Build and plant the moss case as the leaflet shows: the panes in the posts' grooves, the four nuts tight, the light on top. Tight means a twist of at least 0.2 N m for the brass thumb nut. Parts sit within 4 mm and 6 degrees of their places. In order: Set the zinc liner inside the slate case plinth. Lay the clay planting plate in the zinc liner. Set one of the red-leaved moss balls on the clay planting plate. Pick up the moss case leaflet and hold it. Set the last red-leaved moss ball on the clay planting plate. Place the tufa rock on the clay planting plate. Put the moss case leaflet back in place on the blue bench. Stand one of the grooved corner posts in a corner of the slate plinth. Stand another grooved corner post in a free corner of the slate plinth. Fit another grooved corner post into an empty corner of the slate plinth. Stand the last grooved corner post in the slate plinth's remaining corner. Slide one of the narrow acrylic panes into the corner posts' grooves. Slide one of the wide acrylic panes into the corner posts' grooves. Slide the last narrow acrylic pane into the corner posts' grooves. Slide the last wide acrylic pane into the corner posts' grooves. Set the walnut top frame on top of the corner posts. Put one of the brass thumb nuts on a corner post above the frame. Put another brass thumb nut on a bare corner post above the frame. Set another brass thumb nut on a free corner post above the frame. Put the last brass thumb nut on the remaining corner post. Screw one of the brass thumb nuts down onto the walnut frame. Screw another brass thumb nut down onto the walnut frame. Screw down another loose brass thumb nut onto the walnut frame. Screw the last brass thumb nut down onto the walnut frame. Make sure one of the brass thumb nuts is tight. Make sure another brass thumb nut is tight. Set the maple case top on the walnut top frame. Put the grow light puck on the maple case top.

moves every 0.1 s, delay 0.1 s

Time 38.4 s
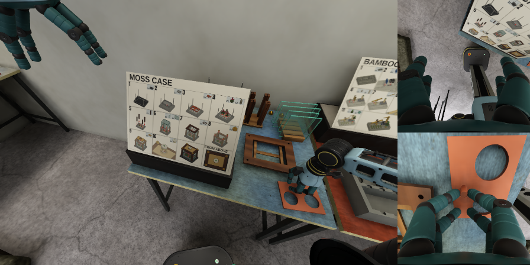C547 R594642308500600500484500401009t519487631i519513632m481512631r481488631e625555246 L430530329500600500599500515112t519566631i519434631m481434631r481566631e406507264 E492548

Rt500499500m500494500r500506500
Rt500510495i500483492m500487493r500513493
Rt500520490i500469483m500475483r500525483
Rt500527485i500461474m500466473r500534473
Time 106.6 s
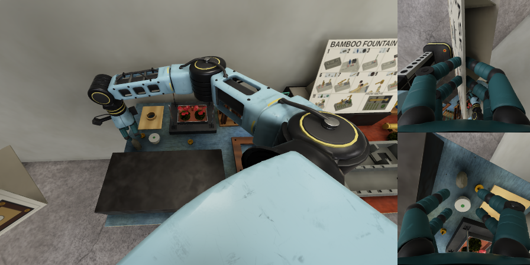C557 R431629335500600500456500590042t519471631i519529631m481529631r481471631e507562332 L356532238500600500435500576000t519504630i519490629m481491630r481505630e397512182 E459557

R504523496
R503533495
R502535497
R502533498
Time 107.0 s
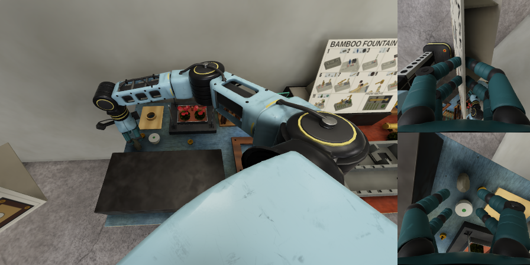C557 R431636334500600500456500590042t519471631i519529631m481529631r481471631e507565331 L356532238500600500435500576000t519504630i519490629m481491630r481505630e396512182 E459557

R502528499
R502518500
hold
hold
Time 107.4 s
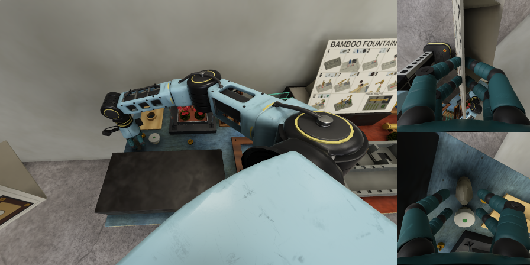C557 R431645333500600500456500590042t519471631i519529631m481529631r481471631e506570328 L356532238500600500435500576000t519504630i519490629m481491630r481505630e397512182 E459557

hold
hold
Rt500512500i500489501m500489501r500511501
R502500501
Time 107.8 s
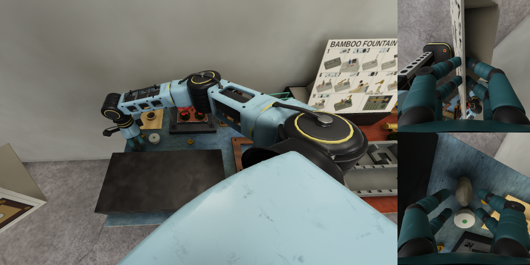C557 R431645334500600500456500590041t519471631i519529631m481529631r481472631e506570328 L356532238500600500435500576000t519504630i519490629m481491630r481505630e396512182 E459557

Rt500512500i500488500m500488500r500512500
Ri500494500m500494500r500506500
Rt500505498i500492497m500493498r500507498
Rt500514493i500477490m500481491r500519491
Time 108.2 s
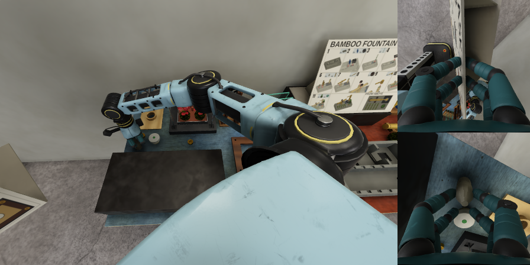C557 R431645334500600500456500590023t519482632i519521632m481517631r481484631e506570328 L356532238500600500435500576000t519504630i519490629m481491630r481505630e396512182 E459557

Rt500522489i500465482m500471484r500529484
Rt500521490i500467483m500477487r500523487
Rt500521490i500466482m500482489r500518489
Ri500465481m500482489
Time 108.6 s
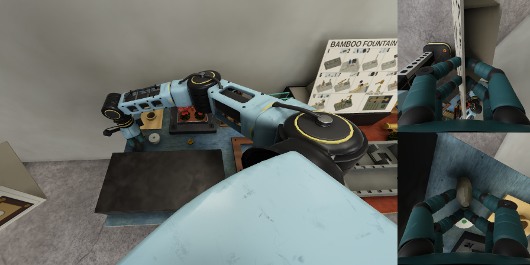C557 R431645334500600500456500590020t519483630i519520631m481506627r481495627e506570328 L356532238500600500435500576000t519504630i519490629m481491630r481505630e396512182 E459557

Rt500521490m500481488r500519488
hold
hold
R502499499t500522490i500464480
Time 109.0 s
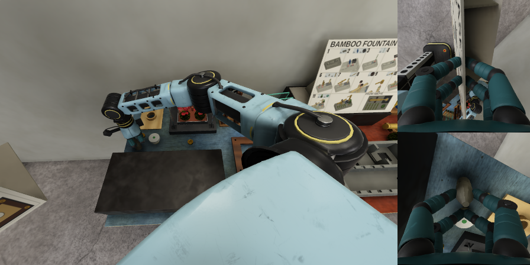C557 R431645334500600500456500590020t519483630i519520631m481506626r481495627e506570328 L356532238500600500435500576000t519504630i519490629m481491630r481505630e396512182 E459557

hold
hold
R502499500
hold
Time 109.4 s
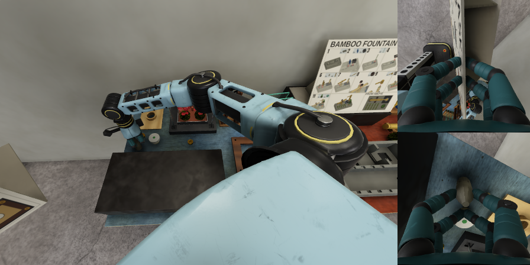C557 R431645334500600501456500590020t519483630i519520631m481506626r481495627e506570328 L356532238500600500435500576000t519504630i519490629m481491630r481505630e396512182 E459557

hold
R503486501499499500500
R504472502
R511456508500496500500e512478514
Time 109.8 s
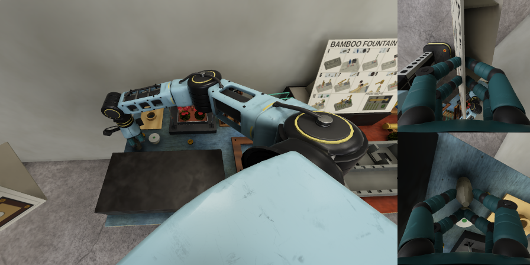C557 R432644334500600500456500590020t519483630i519520631m481506626r481495627e506570329 L356532238500600500435500576000t519504630i519490629m481491630r481505630e397512182 E459557

R519446516500493500500e521472519
R528442525500489500500
R534442532500486500500
R538444535500484500500
